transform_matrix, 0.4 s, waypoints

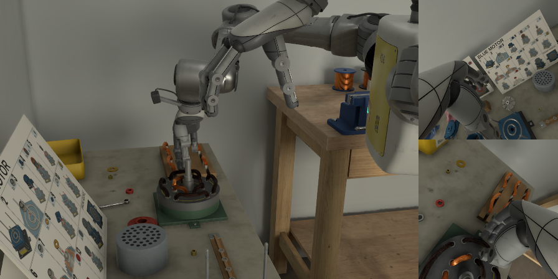R 556 -67 84, -12 34 -93, 32 -88 -36, 18, tips 16 34 134, 26 68 135, 7 68 135, -11 43 71. L 367 351 375, 0 0 -100, -92 -39 0, 104, tips 9 10 133, 25 -112 135, 6 -113 135, -11 -113 131. Base. Camera 321 1020 566, 15 -92 -35, -99 -16 0
right matrix: 0.941 0.317 -0.118 0.556 0.338 -0.878 0.338 -0.067 0.003 -0.358 -0.934 0.084; gripper: 0.018; thumb: 0.016 0.034 0.134; index: 0.026 0.068 0.135; middle: 0.007 0.068 0.135; ring: -0.011 0.043 0.071
left matrix: 0.389 -0.921 -0.001 0.367 -0.921 -0.389 -0.001 0.351 0.001 0.001 -1.000 0.375; gripper: 0.104; thumb: 0.009 0.010 0.133; index: 0.025 -0.112 0.135; middle: 0.006 -0.113 0.135; ring: -0.011 -0.113 0.131
base: 0.000 0.000 0.000

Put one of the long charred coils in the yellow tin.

right matrix: 0.941 0.315 -0.123 0.556 0.339 -0.880 0.333 -0.067 -0.003 -0.355 -0.935 0.071; gripper: 0.010; thumb: 0.016 0.037 0.134; index: 0.026 0.062 0.135; middle: 0.007 0.063 0.135
left matrix: 0.390 -0.921 0.001 0.368 -0.921 -0.390 -0.001 0.350 0.002 0.000 -1.000 0.375
